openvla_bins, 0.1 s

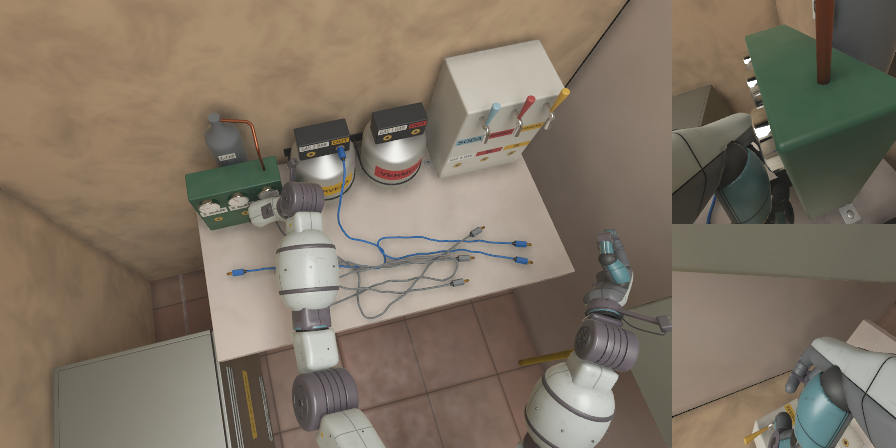R 577 11 943, -10 -99 12, 63 3 77, 17, tips 24 32 133, 25 85 136, 9 54 93. L -180 -32 1275, 8 6 100, 95 -29 -6, 3, tips 22 -40 134, 27 -71 136, 9 -56 79. Base. Camera 1243, 0 -37 -93

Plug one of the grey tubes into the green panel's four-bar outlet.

128 128 128 128 128 128 36 128 128 128 128 128 128 128 128 128 128 128 128 128 128 128 1 128 128 127 128 127 129 128 128 128 128 128 128
